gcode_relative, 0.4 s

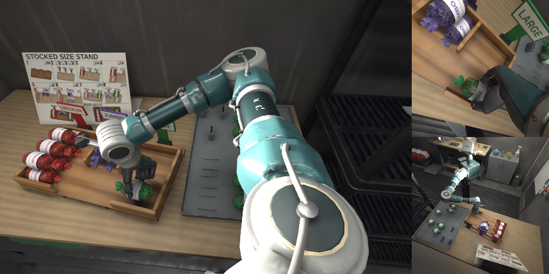R 440 -192 913, -19 43 -89, 33 -82 -46, 33, tips 15 14 124, 16 78 125, 6 45 63, -10 43 56, -22 42 51. Base. Head -55 48. Camera 99 -69 1472, 38 -55 -75, -82 -57 0

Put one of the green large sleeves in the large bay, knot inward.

G91 G1 X-0.7 Y-0.4 Z-28.5 A0.0 B0.0 C0.0 S17.5
M100 (thumb) 0.0 -5.0 1.8
M100 (index) -0.5 4.4 1.1
